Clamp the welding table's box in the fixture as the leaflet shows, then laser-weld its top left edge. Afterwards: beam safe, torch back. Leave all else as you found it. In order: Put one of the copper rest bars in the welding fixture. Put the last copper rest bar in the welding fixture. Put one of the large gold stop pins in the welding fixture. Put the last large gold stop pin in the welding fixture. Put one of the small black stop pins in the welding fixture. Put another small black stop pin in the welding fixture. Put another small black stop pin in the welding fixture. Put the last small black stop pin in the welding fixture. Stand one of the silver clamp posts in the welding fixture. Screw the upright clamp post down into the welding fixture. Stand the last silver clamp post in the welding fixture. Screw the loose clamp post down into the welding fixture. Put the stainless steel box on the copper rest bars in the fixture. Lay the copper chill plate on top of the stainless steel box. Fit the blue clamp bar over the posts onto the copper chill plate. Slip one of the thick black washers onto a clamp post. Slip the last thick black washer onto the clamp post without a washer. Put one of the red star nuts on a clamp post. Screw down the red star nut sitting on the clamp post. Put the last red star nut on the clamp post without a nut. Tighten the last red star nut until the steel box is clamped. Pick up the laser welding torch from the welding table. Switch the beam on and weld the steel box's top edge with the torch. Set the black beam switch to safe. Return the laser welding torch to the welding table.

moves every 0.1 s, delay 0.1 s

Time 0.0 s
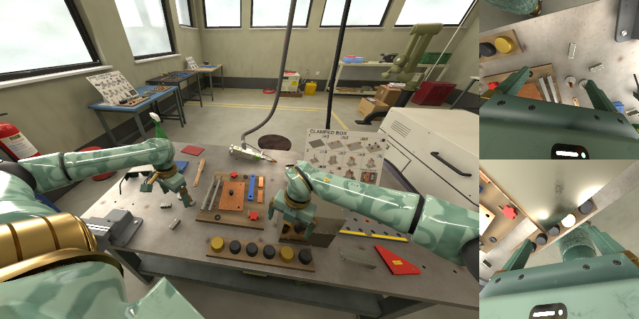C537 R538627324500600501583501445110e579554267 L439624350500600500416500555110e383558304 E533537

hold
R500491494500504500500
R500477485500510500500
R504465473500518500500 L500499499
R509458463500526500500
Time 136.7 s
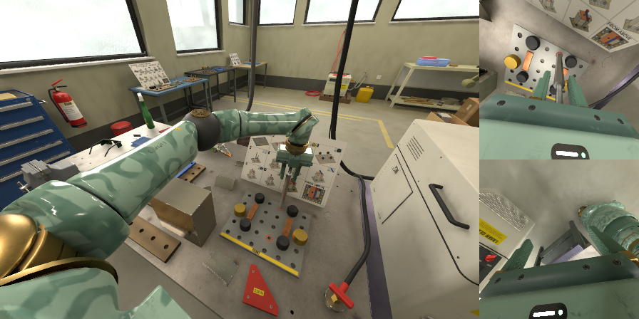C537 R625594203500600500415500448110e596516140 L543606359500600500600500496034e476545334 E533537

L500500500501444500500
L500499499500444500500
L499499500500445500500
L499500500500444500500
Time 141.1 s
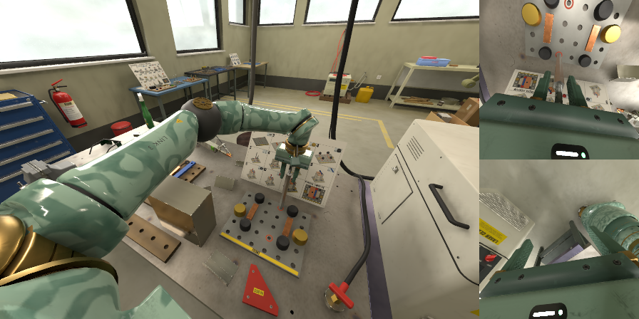C537 R625594203500600500415500448110e596516140 L543607359500600500410500544034e477538333 E533537

L500499499500452500500
L499499499500446500500
L499500500500444500500e498506501
L500500500500444500500
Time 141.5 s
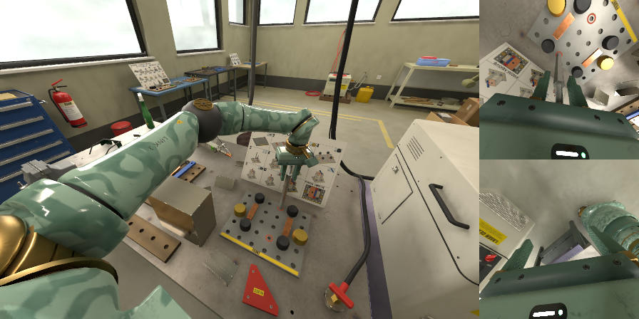C536 R625594203500600500415500448110e596516140 L543606359500600500403500477034e477539333 E533537

L500500500500443500500
L500499499501444500500
L500499499501445500500
L499500500500444499500
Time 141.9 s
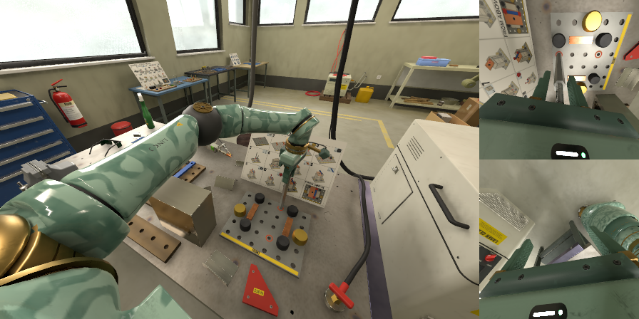C536 R625594203500600500415500448110e596516140 L543607359500600500451500413034e477541333 E533537

L499500500500444499500
L500500500500444500500
L500499499500444500500
L500499499501444500500
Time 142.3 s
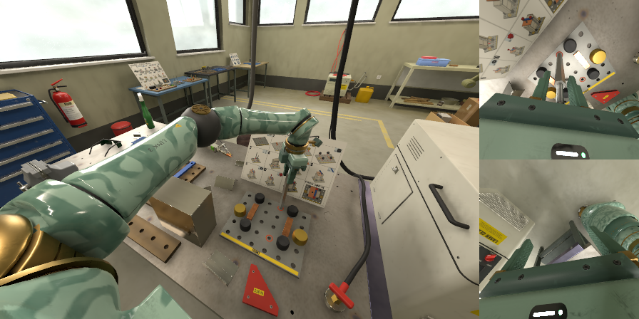C537 R625594203500600500415500448110e596516140 L543607359500600499530499405034e476542333 E533537

L500500500501444500500
L500500500500444500500
L500500500500445500500
L499499500500445500500
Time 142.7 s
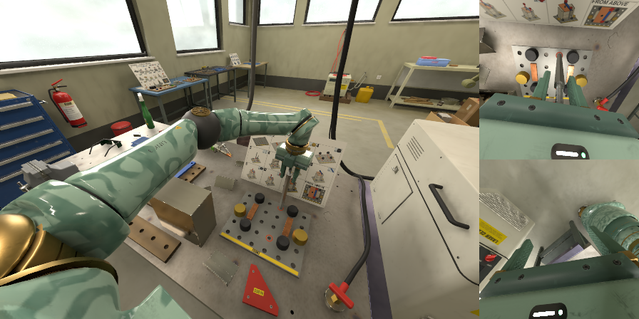C537 R625594203500600500415500448110e596516140 L543607359500600500590500456034e476544333 E533537

L499499499500444500500
L499500499500444500500
L500500500501444500500e500509500
L500500500501444500500
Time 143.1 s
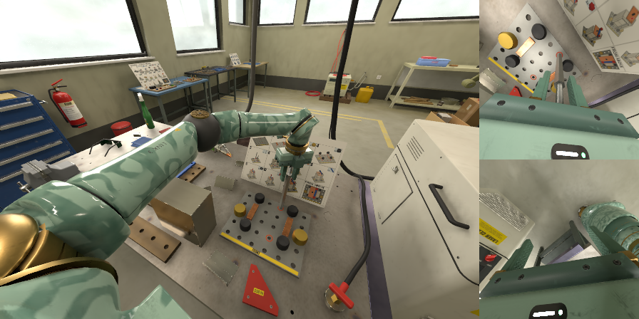C536 R625594203500600500415500448110e596516140 L543607359500600500593500536034e476546334 E533537

L500500500500444500500
L499499500500444500500
L500499499500447500500
L500500499500458500500
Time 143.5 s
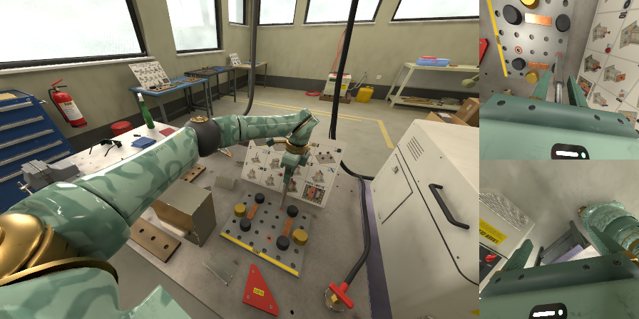C537 R625594203500600500415500448110e596516140 L543607359500600500537500593034e476549333 E533537

L500500500500471500476
L499499500500484500500
L499500499500496500500
L499500500500520500500
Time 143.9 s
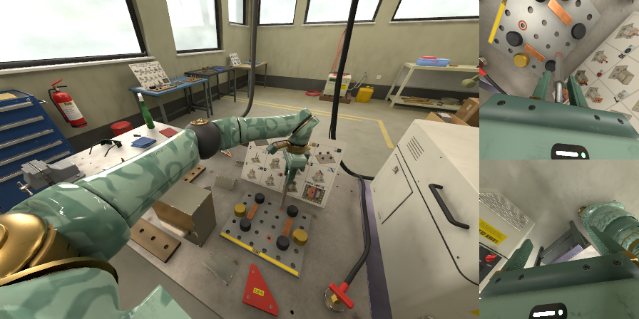C537 R625594203500600500415500448110e596516140 L543607359500600500501500600033e476550333 E533537

L500500500500542500500
L500500500500553500500
L500500500500555500500
L500500500500555500493
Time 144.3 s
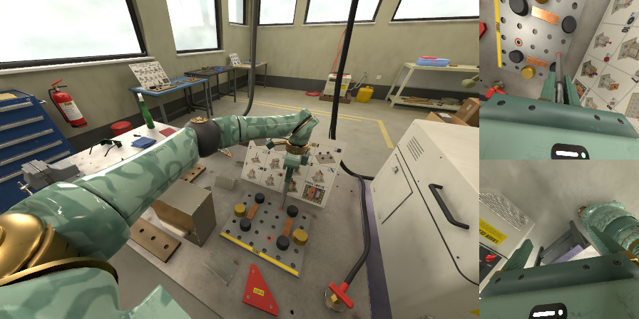C536 R625594203500600500415500448110e596517140 L543607359500600500556500583017e476548334 E533537

L500500500500555500500
L499500500500555500500
L499500500500555500500
L499500500500555500500
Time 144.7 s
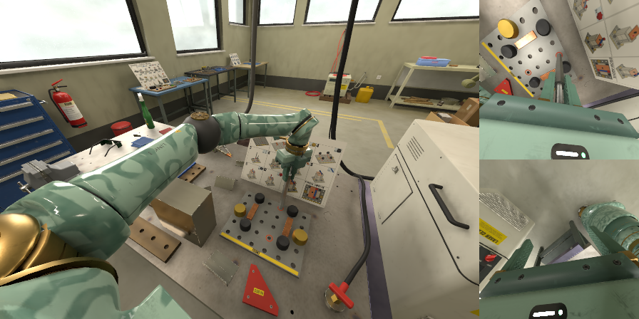C536 R625594203500600500415500448110e596516140 L543607359500600500599500516017e476545334 E533537

L500500500500551500500
L500500500500532500500
L499499500500512500500
hold
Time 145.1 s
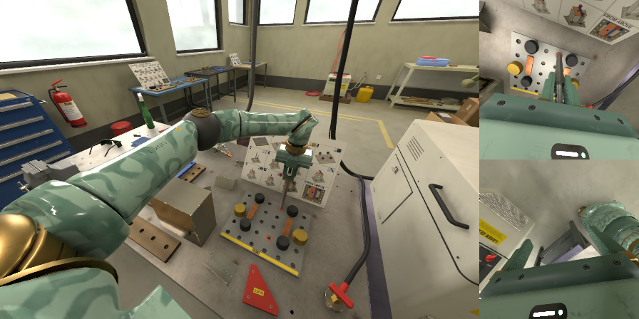C536 R625594203500600500415500448110e596516140 L543607359500600500591500459017e476544334 E533537

hold
L499499500500522500500
L499500500500545500500
L499500500500555500500
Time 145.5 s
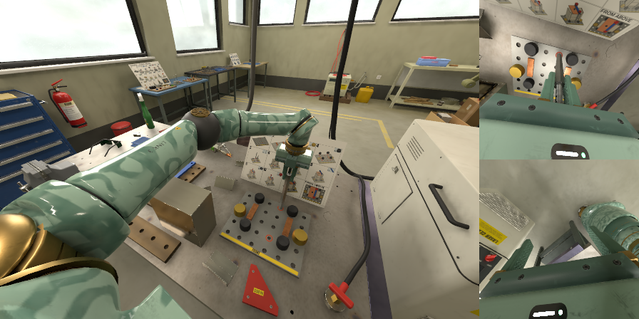C536 R625594203499600500415500448110e596516140 L543607359500600500580500440017e476543334 E533537

L499500500500555501500
L499500500500555501500
L499500500500555500500
L499500500500555500500
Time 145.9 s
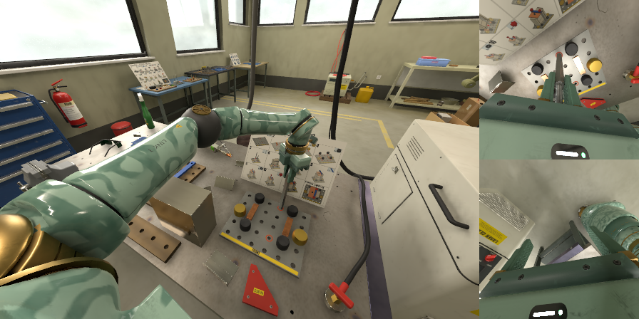C536 R625594203500600500415500448110e596516140 L543607359500600500512500401017e476542333 E533537

L499500500500555500500
L499499500500555500500
L499499500500555500500
L499499500500555500500
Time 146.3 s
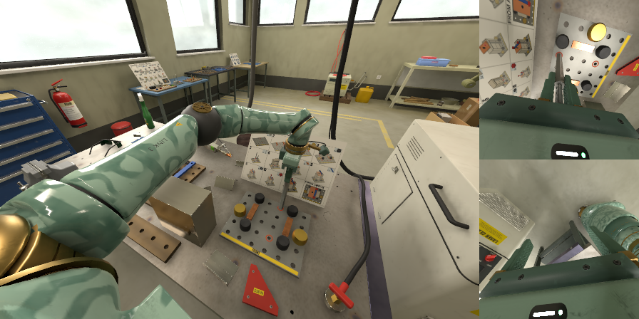C536 R625594203499600500415500448110e596516140 L543607359500600500437500422017e477540333 E533537

L499499500500555500500
L499499500500555501500
L499499500500555501500
L499499500500555500500
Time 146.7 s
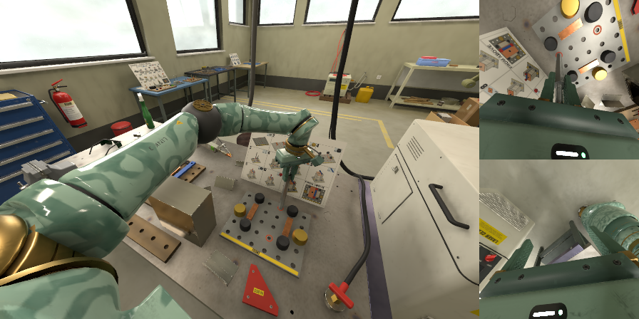C537 R625594203499600500415500448110e596516140 L543607359500600500400500492017e477539333 E533537

L499499500500551500500
L499499500500534501500
L499499500500513500517
L499499500500496500500
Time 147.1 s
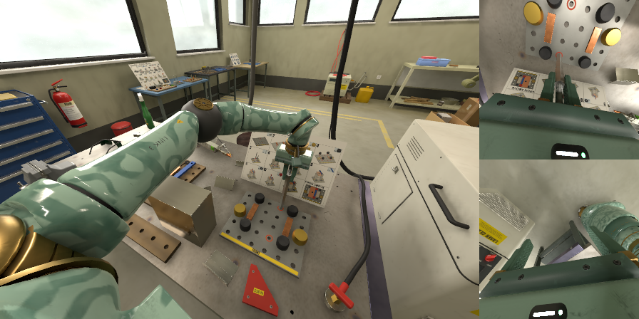C537 R625594203500600500415500448110e596516140 L543607359500600500413500550017e477538333 E533537

L500500500500483501500
L500500500500466501500
L500500500501452500500
L499499500501446500500e498506502
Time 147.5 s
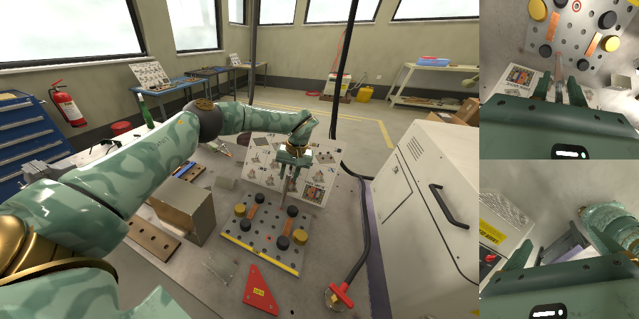C536 R625594203499600500415500448110e596516140 L543607359500600500401500517034e477538333 E533537

L499499499500444500500
L499500499500444499500
L500500500501444499500
L500500500500444500500
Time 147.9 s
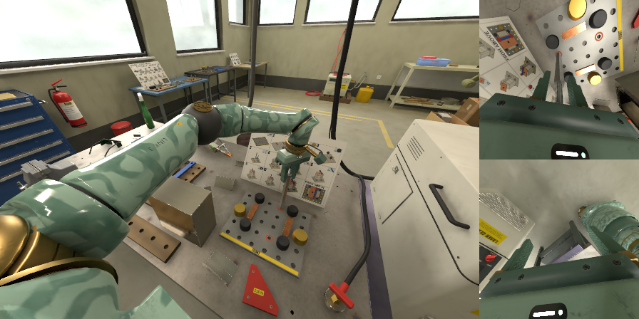C537 R624594203500600500415500448110e596516140 L543607359500600500420500440034e476540333 E533537

L500500499500444500500
L500500499500444500500
L500499500500444500500
L500499500501444500500
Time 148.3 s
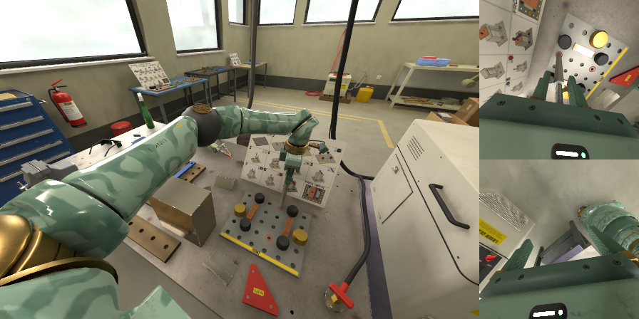C537 R624594203500600500415500448110e596516140 L543607359500600500489500401034e477542333 E533537

L500499500501444500500
L500500500501444499500
L499500500500444499500
L499500499500444500500
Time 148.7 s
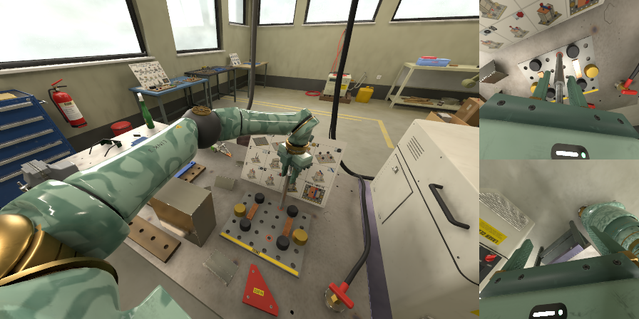C536 R624594203500600500415500448110e596516140 L543607359500600500565500424034e476543334 E533537

L499499499500444500500
L500499500500445500500
L500499500500444500500
L500500500500444500500
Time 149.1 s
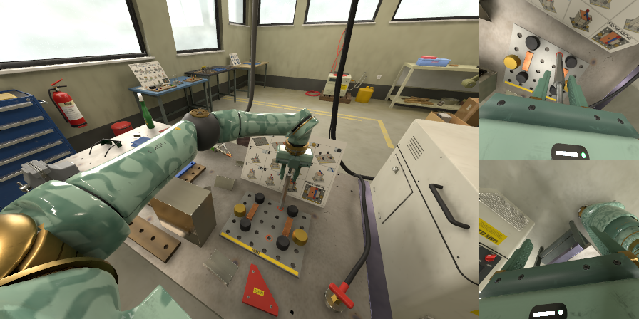C536 R624594203500600500415500448110e596516140 L543607359500600500600500496034e476545334 E533537

L500500499500444500500
L499500500500444500500
L499500500500445500500
L500500500500445500500
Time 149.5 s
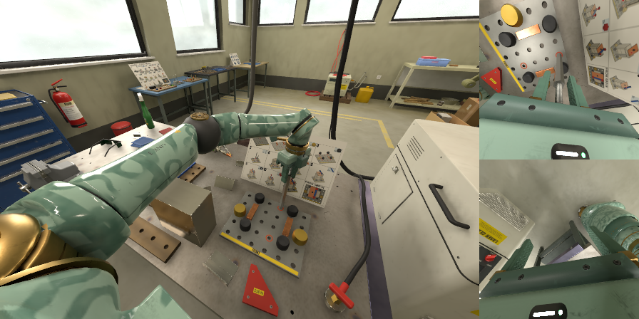C536 R624594203500600500415500448110e596516140 L543607359500600500571500571034e476547334 E533537

L500499500501447500500
L500499499501457500500
L499500499500470500476
L499500499499484500500
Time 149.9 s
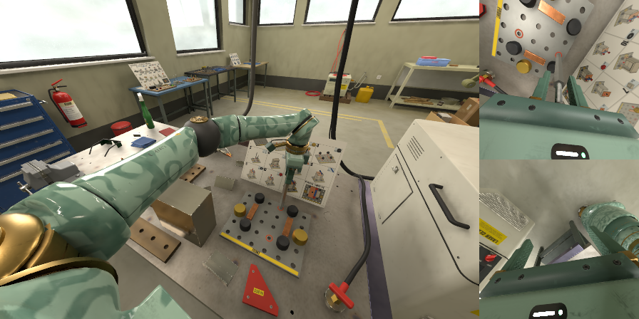C536 R624594203500600500415500448110e596516140 L543607359500600501510499600034e476549334 E533537

L499500500500492500500
hold
hold
L500499500500500500493
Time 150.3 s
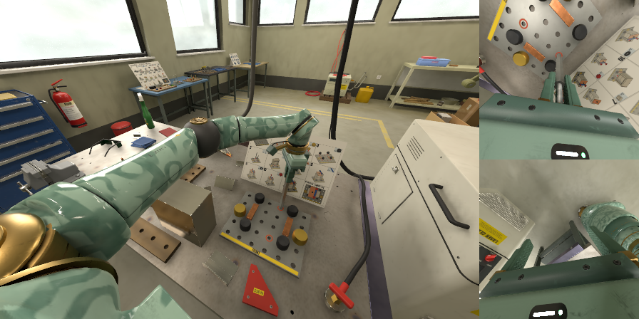C536 R624594203500600500415500448110e596516140 L543607359500600500498500600017e476549334 E533537

hold
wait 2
L500500500500523500500
L500500500500545500500
L500500500500554500500
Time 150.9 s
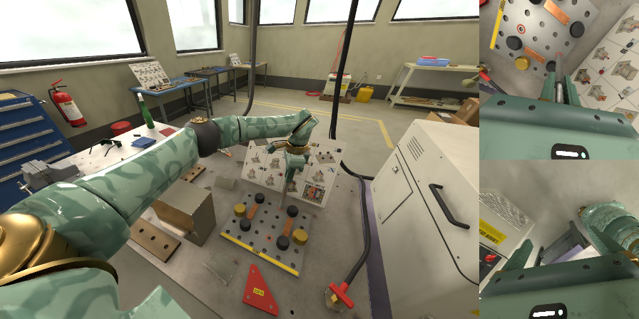C536 R625594203500600500415500448110e596516140 L543607359500600500530500596017e476548334 E533537

L500500500500555500500
L500500500500555500500
L500500500500554500500
L499500500500554500500
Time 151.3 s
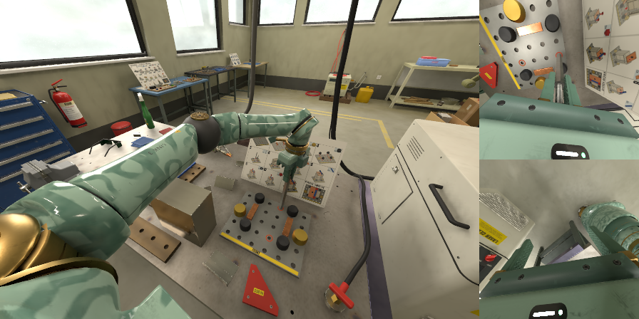C536 R625594203500600500415500448110e596516140 L543607359500600500589500545017e476546334 E533537

L499500500500554500500
L499500500500555500500
L500500500500555500500e502500500
L500500500500554500500
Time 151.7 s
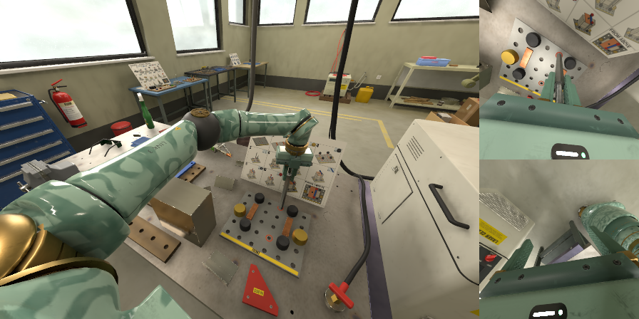C536 R624594203499600500415500448110e596516140 L543607359500600500594500467017e476544334 E533537

L499500500500554500500
L499500500500554500500
L499500500500555500500
L499500500500555500500
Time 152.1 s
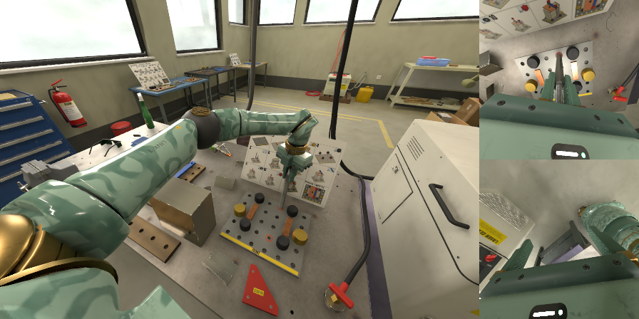C536 R624594203500600500415500448110e596516140 L543607359500600500543500410017e476543333 E533537

L499500500500555500500
L499500500500554500500
L499500500500555500500
L499500500500555500500
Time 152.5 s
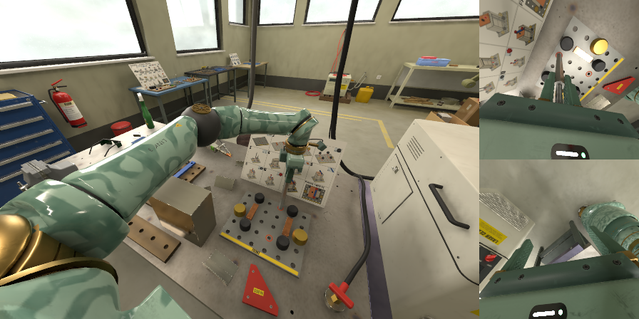C536 R624594203500600500415500448110e596516140 L543607359500600500465500407017e476541333 E533537

L499499500500553500500
L499499500500542500500
L499499500500531500500
L499499500500526500500
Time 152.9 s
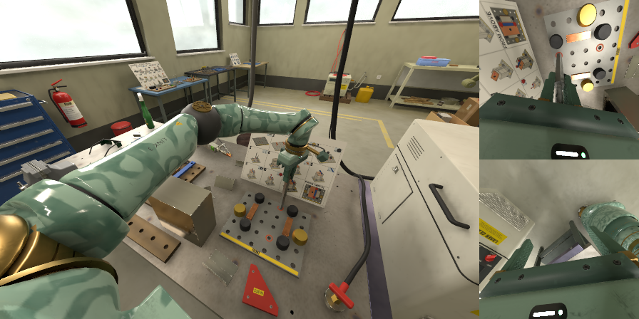C536 R624594203499600500415500448110e596516140 L543607359500600500416500445017e477540333 E533537

L499499501500525500500
L499499501500525500500
L499499500500523500500
L499499500500518500500
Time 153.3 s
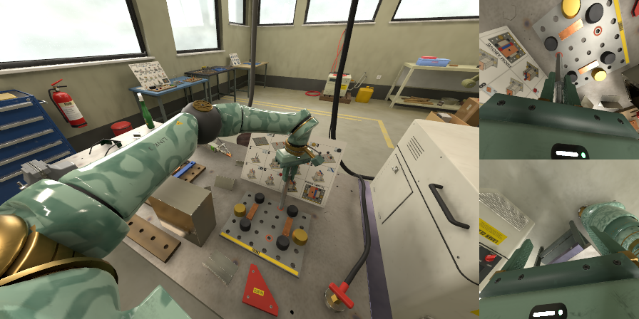C536 R624594203499600500415500448110e596516140 L543607359500600500403500477018e477539333 E533537

L499500500500498500500
hold
hold
hold
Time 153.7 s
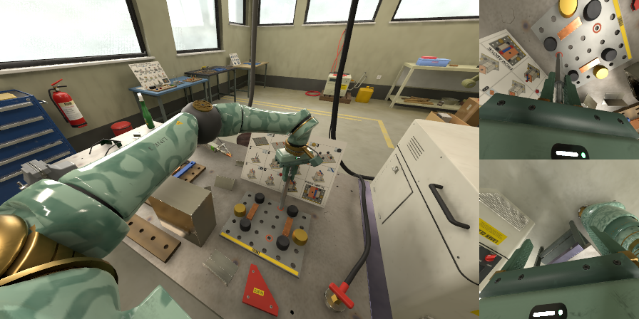C536 R624594203500600500415500448110e596516140 L543607359500600500403500476017e477539333 E533537

hold
L500500500500505500500
L500500500500510500500
L499500499500509500500
L499500499500505500512
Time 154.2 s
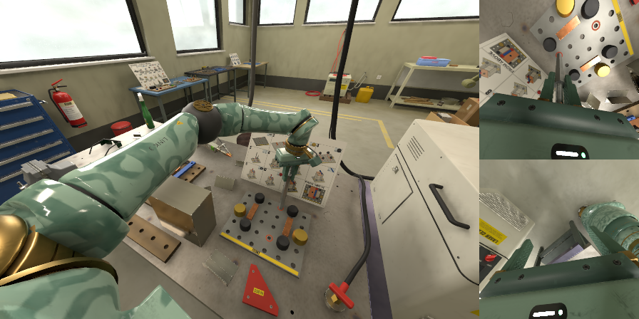C536 R624594203500600500415500448110e596516140 L543607359500600500401500484018e477539333 E533537

L499499499
L500498500500499500500
L500498500500492500500
L500496500500487500500
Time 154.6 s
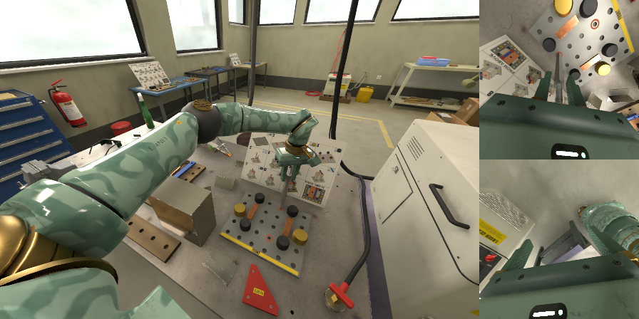C536 R624594203500600500415500448110e596516140 L543607359500600500402500480030e477539333 E533537

L499480500500490500500
L500462500
L500453499
L500454499500498500500
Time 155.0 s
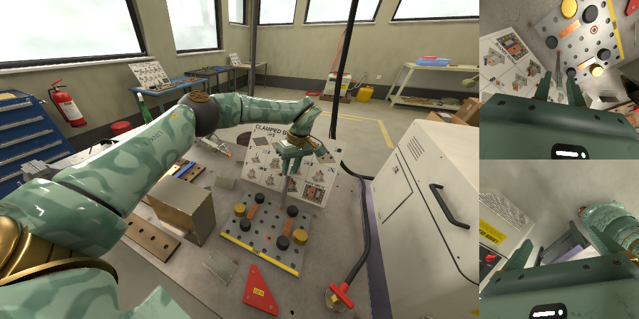C536 R624594203500600500415500448110e596516140 L543594359501600500404500472030e476532332 E533537

L500462500500488500500
L500471500500478500500
L499480500500474500500
L499487500500475500500
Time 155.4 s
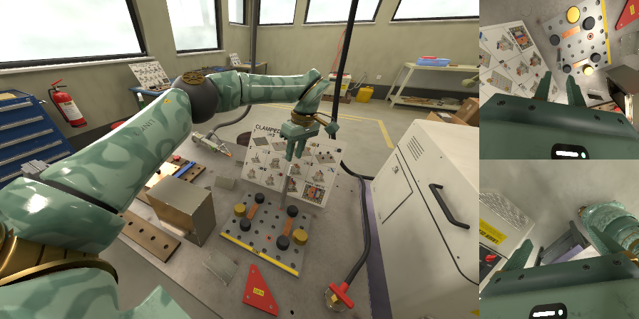C536 R624594203500600500415500448110e596516140 L543581359501600500415500448030e476525331 E533537

L500493500500484500500
hold
hold
hold
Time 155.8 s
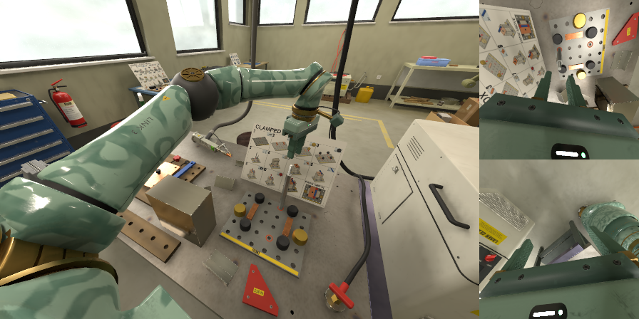C537 R624594203499600500415500448110e596516140 L543579359501600500423500436030e477524330 E533537

B500502499
B498506497
B496513494
B495521491
B493528488
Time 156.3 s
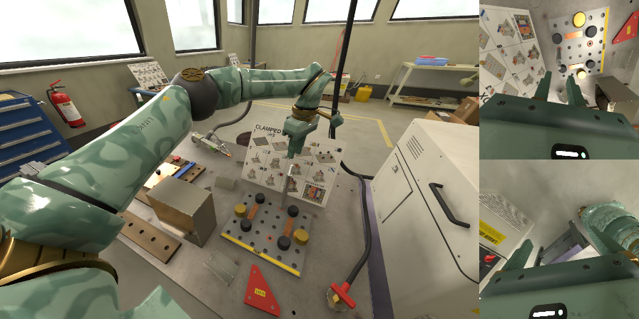C536 R624594203499600500415499448110e594516140 L543579359500600500423500437030e475524331 E533537

B491534485
B490540482
B489545480
B488549478
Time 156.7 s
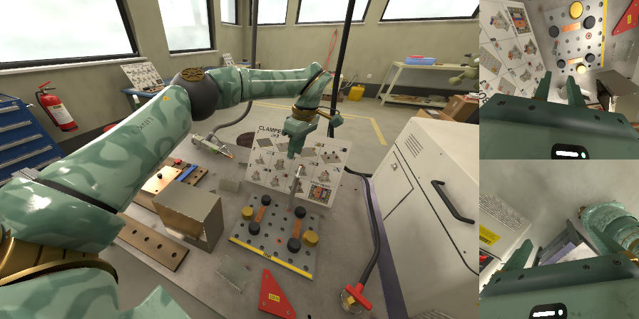C536 R624594203499600500415499448110e593516140 L543579359500600500423500437030e475524331 E533537

B487553477
B487556476
B486558475
B486559474
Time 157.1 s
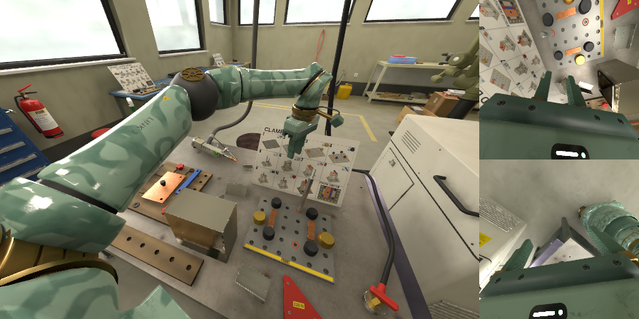C536 R624594203499600500415500448110e592516140 L543579359501600500423500437030e475524331 E533537

B486558474
B486558474
B487555476
B488551478
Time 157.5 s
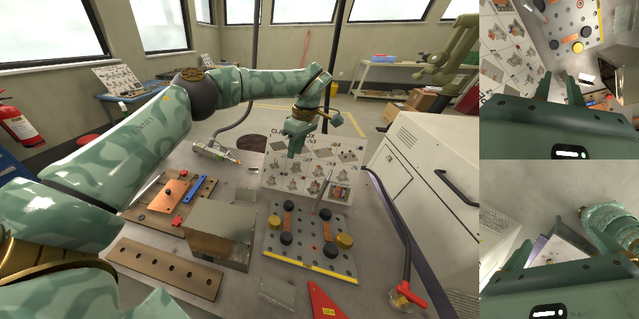C536 R625594203500600500415500448110e593516140 L543579359501600500423500437030e475524331 E533537

B488548479
B489543481
B491537484
B492532486
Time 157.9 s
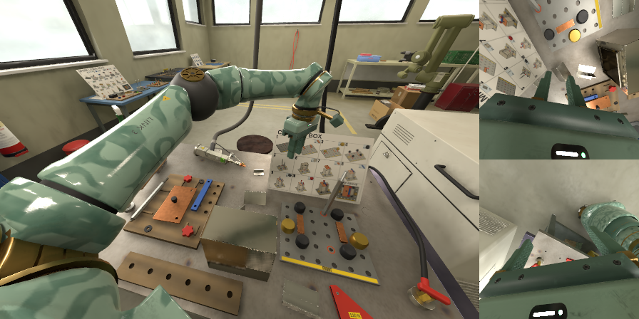C536 R625594203500600500415500448110e594516140 L544579359501600500423500437030e476524331 E533537

B494525489
B496517492
B497510495
hold
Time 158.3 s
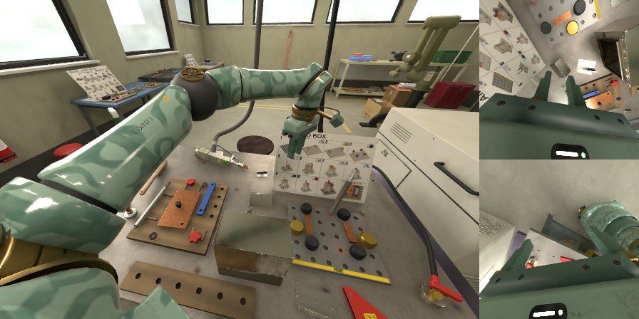C537 R625594203500600500415500448110e596516139 L544579359501600500423500437030e477524330 E533537

hold
hold
hold
hold
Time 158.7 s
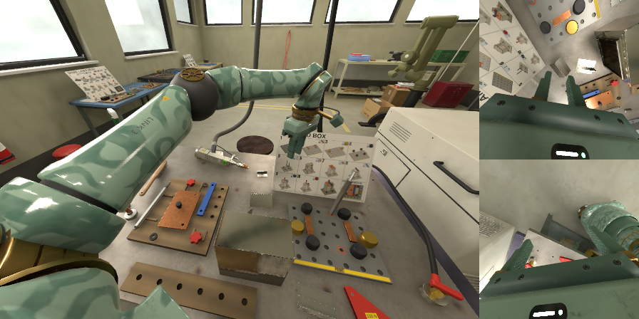C537 R624594203500600500415500448110e596516140 L543579359501600500423500437030e477524330 E533537

hold
hold
L497496502501488501497
L491493504503476503500
L479497505503470504500
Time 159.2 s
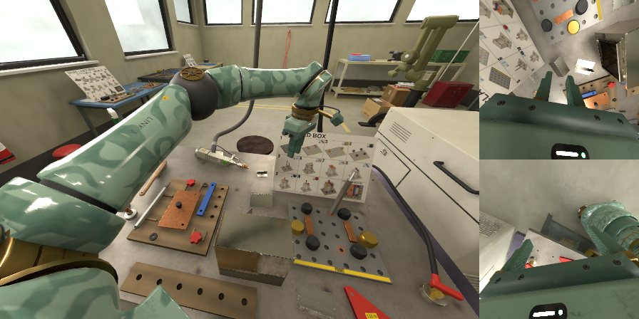C537 R624594203499600500415500448110e596516140 L542578360499600501434500425027e476523330 E533537

L465504505503469504500
L451512505502469504500
L444518505502471504500
L441522504501475504500
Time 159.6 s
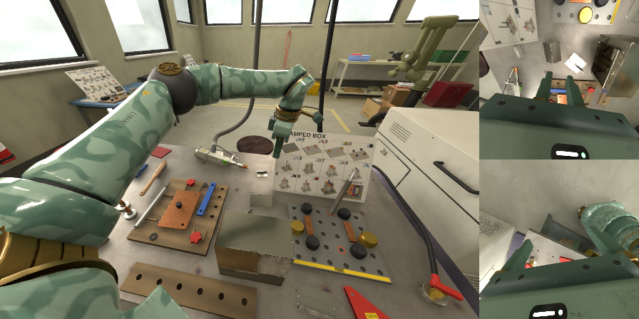C537 R624594203499600500415500448110e596516140 L524582362492600503473501404027e461523335 E533537

L440524504500479504500
L441525503500481503500
L442525503500483503500
L441526503499484503500
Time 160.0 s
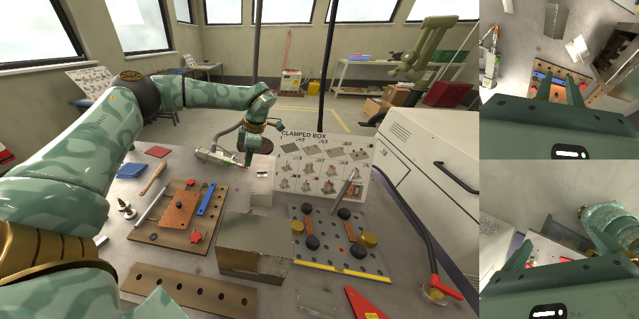C537 R624594203499600500415500448110e596516140 L499593363487599501502501400027e440528337 E533537

L442526503499484503500
L442527502499483503500
L442526501499482503500
L442526501499482503500
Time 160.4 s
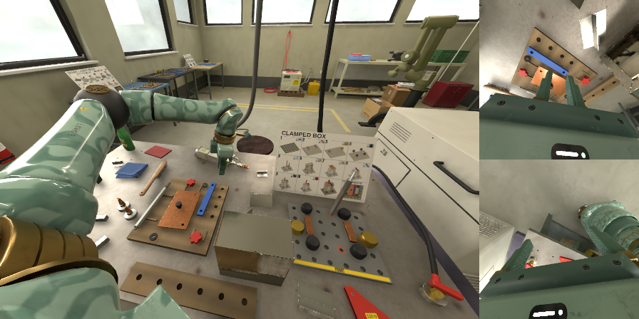C537 R624594203499600500415500448110e596516140 L474604365484599496527500404027e421534334 E533537

L443526500499481504500
L442526500499480504500
L443525500498479503500
L442525498498478503500
